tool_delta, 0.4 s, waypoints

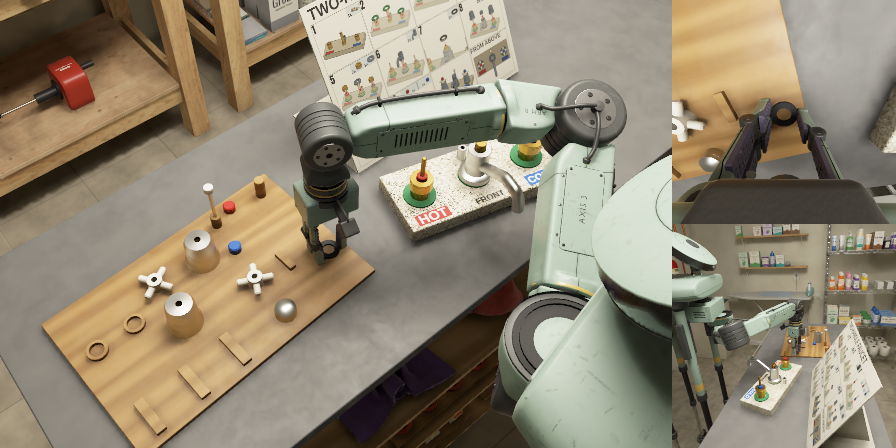R -25 916 645, 0 100 0, 90 0 44, 33. Base. Camera 943, -1 80 60, 100 1 0

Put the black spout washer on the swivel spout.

R501522428500500500495 B500500500
